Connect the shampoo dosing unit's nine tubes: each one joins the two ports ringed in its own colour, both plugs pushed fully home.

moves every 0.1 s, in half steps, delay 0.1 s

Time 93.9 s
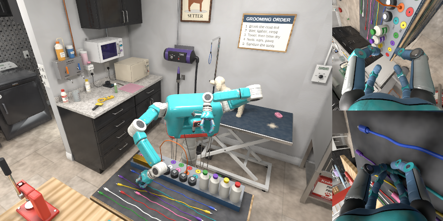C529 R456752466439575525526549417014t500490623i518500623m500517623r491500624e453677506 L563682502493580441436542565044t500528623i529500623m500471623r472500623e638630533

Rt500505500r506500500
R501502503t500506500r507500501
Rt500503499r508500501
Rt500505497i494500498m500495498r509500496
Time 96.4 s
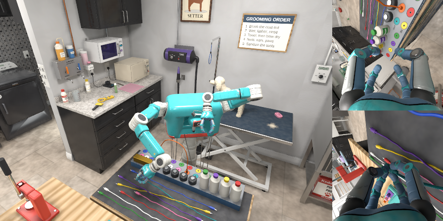C529 R459727453428569501536539415006t500495623i516500623m500515623r494500625e458662507 L563682502493580441436542565044t500528623i529500623m500471623r472500623e638629533

R540412461471468522500
R545416465470468521500e526454508
R549418470471468519500e525454509
R551420474472468520500e523462508
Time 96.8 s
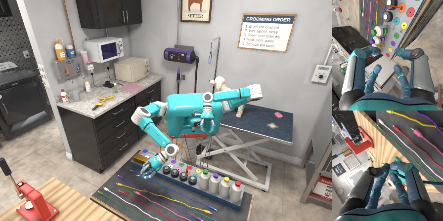C529 R468708443422554468552527419006t500495623i516500623m500515623r494500625e463652509 L563683502493580441436542565044t500528623i529500623m500471623r472500623e638629533

R551424476472468520500e524468507
R554428476471468519500e523470508
R556430480471468519500
R560430482470468521500
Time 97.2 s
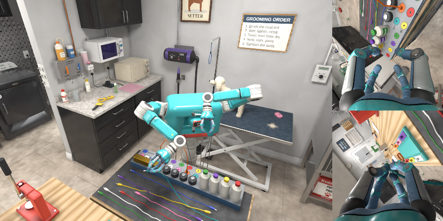C529 R480691437426532440567520428006t500495623i516500623m500515623r494500625e468645511 L563682502493580441436542565044t500528623i529500623m500471623r472500623e638629533

R560432482470470521500
R561432483472468520500
R563434484472468520500
R564434487471468519500e526478508
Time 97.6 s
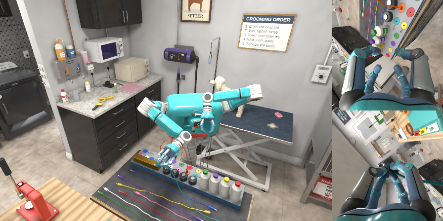C529 R494676432441506420580517442006t500495623i516500623m500515623r494500625e473640512 L563682502493580441436542565044t500528623i529500623m500471623r472500623e638629533

R565436488471468519500
R570434488472468520500
R570438488472468520500
R571438487471468519500
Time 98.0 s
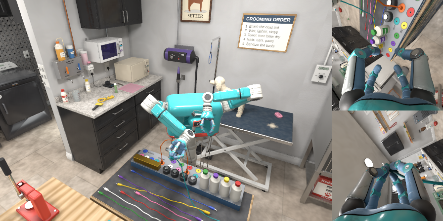C529 R510661428463479409589520459006t500495623i516500623m500515623r494500625e478637513 L563682502493580441436542565044t500528623i529500623m500471623r472500623e638629533

R573436488471468519500e528492504
R576436490470468521500e531492504
R578436491471468522500e518506495
R578436491472468520500e508514491
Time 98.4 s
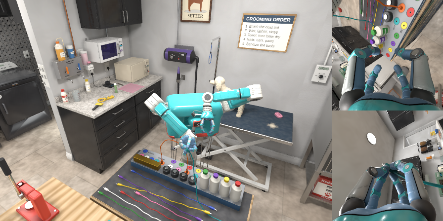C529 R527647425490455411593527476006t500495623i516500623m500515623r494500625e483636513 L563682502493580441436542565044t500528623i529500623m500471623r472500623e638629533

R576436490471468519500i485500492m500486492r519500488e517514492
R578434491471468519500t500512492i483500490m500484491r520500486e529510495
R579434492472468520500t500513491i481500489m500482490r522500485e525516490
R574436493473470518500t500514491i480500489r523500484e523524487
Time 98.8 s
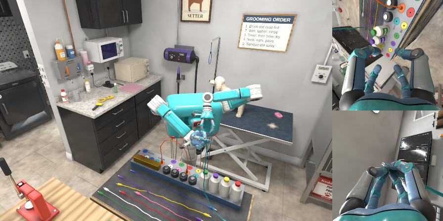C529 R545633423519438424592538492006t500495623i515500623m500514622r494500624e488640512 L563682502493580441436542565044t500528623i529500623m500471623r472500623e638629533

R559442494477474516500
R549448494481480514500
R538452496486484510500t500511493i483500491m500484491r520500486
R526462498491490506500t500509495i486500493m500487494r517500489
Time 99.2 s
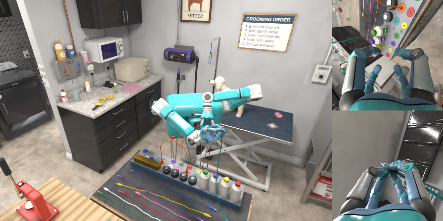C529 R559621422539430440588548501005t500496622i515500623m500514622r494500624e495644510 L563682502493580441436542565044t500528623i529500623m500471623r472500623e638629533

R513474499495494504500
hold
Rm500487493
hold
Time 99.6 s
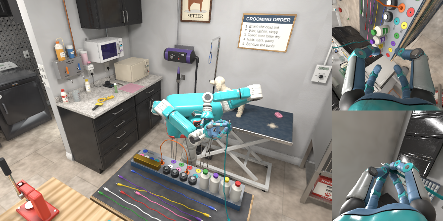C529 R561617421543430444586550503006t500495623i515500623m500515623r494500624e496645510 L563682502493580441436542565044t500528623i529500623m500471623r472500623e638629533

hold
hold
hold
R499494504
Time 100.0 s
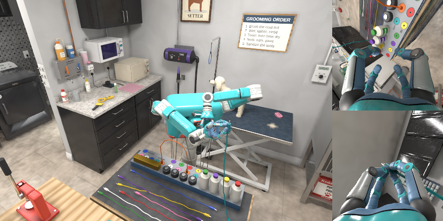C529 R561617421543430444586550503006t500495623i515500623m500515623r494500624e496644510 L563682502493580441436542565044t500528623i529500623m500471623r472500623e638629533

hold
hold
hold
R499486502498500499500
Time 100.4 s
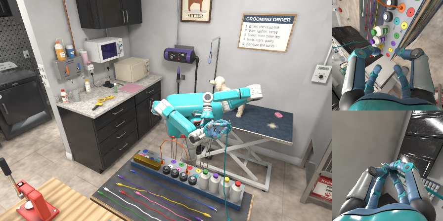C529 R561616421543430444586550503006t500495623i515500623m500515623r494500624e496644510 L563682502493580441436542565044t500528623i529500623m500471623r472500623e638629533

R499474504498500496500
R500460512498502496500
R498448518496504495500
R493438524496504492500
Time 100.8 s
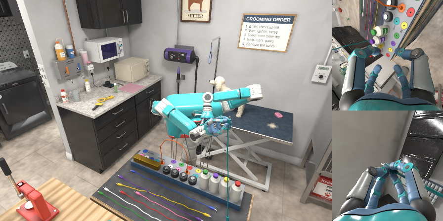C529 R561609423540427444588548501006t500495623i515500623m500515623r494500624e497642511 L563682502493580441436542565044t500528623i529500623m500471623r472500623e638629533

R494432532497504491500e501466520
R495426537495506489500e503464524
R497424544492506487500i486501493e507470522
R500424548492508483500i486501493m499487493
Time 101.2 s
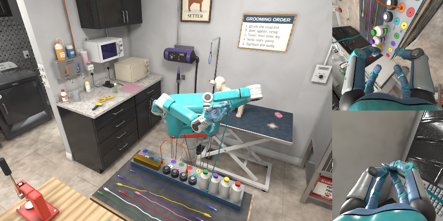C529 R559593430532422446592540496006t500495623i516500623m500515623r494500624e497635516 L563682502493580441436542565044t500528623i529500623m500471623r472500623e638629533

R502426552492510480500i486501493m499487493
R505426558493512478500i486501493m499487493
R505426565493514478500i486501493m499487493
R503430579494516480500i486501493m499487493
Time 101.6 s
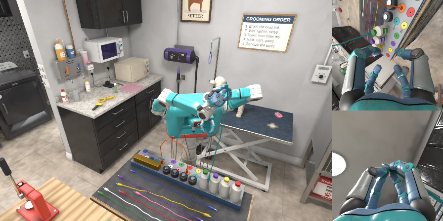C529 R560578443514415449596524485006t500495623i516500623m500514623r494500624e501630521 L563682502493580441436542565044t500528623i529500623m500471623r472500623e638629533

R500436591497518483500i486501493m499487493e508452546
R498446594500520488500i486501493m499487493
R499456595504520493500i486501493m499487493
R503468586509518504500i486501493m499487493
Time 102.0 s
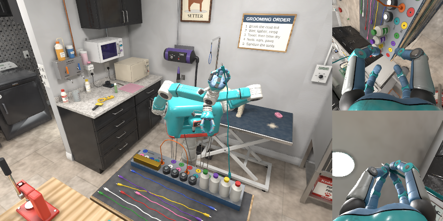C529 R559566462498415447595516472006t500495623i516500623m500514623r494500624e501619531 L563682502493580441436542565044t500528623i529500623m500471623r472500623e638629533

R506478578513516513500i486501493m499487493e478454555
R503484572512514518500i486501493m499487493e471458555
R503488569510510521500i486501493m499487493
R500494562508508520500i486501493m499487493
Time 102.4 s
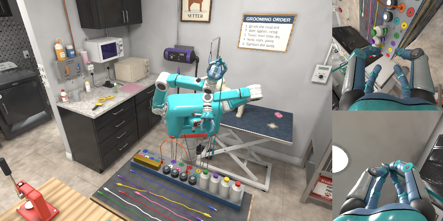C529 R561563478503420440588530464006t500495623i516500623m500514623r494500624e495610543 L563682502493580441436542565044t500528623i529500623m500471623r472500623e638629533

R497496555508508520500i486501493m499487493e460484524
R499496549508506517500i486501493m499487493e460492510
R499498542505504515500i486501493m499487493e468496505
R500498533502504511500i486501493m499487493e476498503
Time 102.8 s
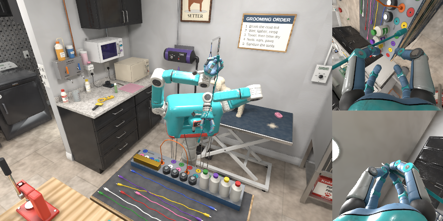C529 R560563489510425435582544462006t500495623i516500623m500514623r494500624e487607547 L562682502493580441436542565044t500528623i529500623m500471623r472500623e638629533

R501496524502502508500i486501493m499487493e483500501
R500496514501500506500i486501493m499487493
Ri486501493m499487493
Ri486501493m499487493
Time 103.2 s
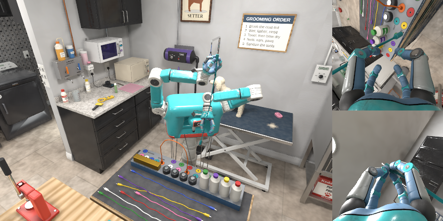C529 R560563492513426434579548462006t500495623i516500623m500514623r494500624e484607547 L563682502493580441436542565044t500528623i529500623m500471623r472500623e638629533

Ri486501493m499487493
Ri486501493m499487493
Ri486501493m499487493
Ri486501493m499487493
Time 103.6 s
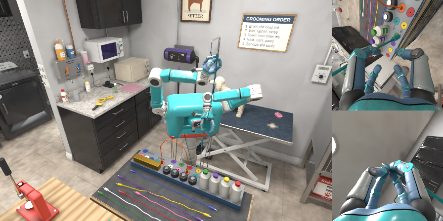C529 R560563492513426434579548462006t500495623i516500623m500514623r494500624e484607547 L563682502493580441436542565044t500528623i529500623m500471623r472500623e638629533

Ri486501493m499487493
Ri486501493m499487493
Ri486501493m499487493
Ri486501493m499487493
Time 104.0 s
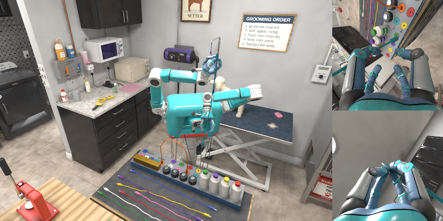C529 R560563492513426434579548462006t500495623i516500623m500514623r494500624e484607547 L563682502493580441436542565044t500528623i529500623m500471623r472500623e638629533

Ri486501493m499487493
Ri486501493m499487493
Ri486501493m499487493
Ri486501493m499487493
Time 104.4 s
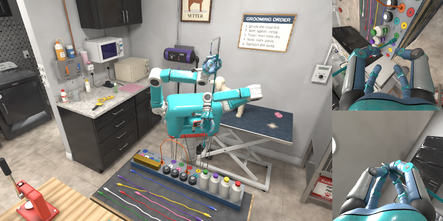C529 R561563492513426434579548462006t500495623i516500623m500514623r494500624e484607547 L563682502493580441436542565044t500528623i529500623m500471623r472500623e638629533

Ri486501493m499487493
Ri486501493m499487493
Ri486501493m499487493
Ri486501493m499487493
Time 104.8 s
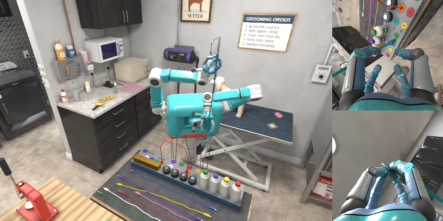C529 R561563492513426434579548462006t500495623i516500623m500514623r494500624e484607547 L563682502493580441436542565044t500528623i529500623m500471623r472500623e638629533

Ri486501493m499487493
Ri486501493m499487493
Ri486501493m499487493
Ri486501493m499487493
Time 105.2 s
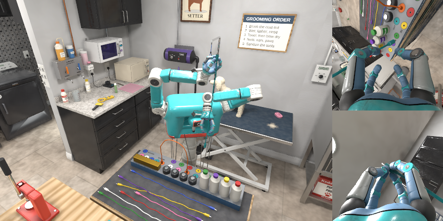C529 R561563492513426434579548462006t500495623i516500623m500514623r494500624e484607547 L563682502493580441436542565044t500528623i529500623m500471623r472500623e638629533

Ri486501493m499487493
Ri486501493m499487493
Ri486501493m499487493
Ri486501493m499487493
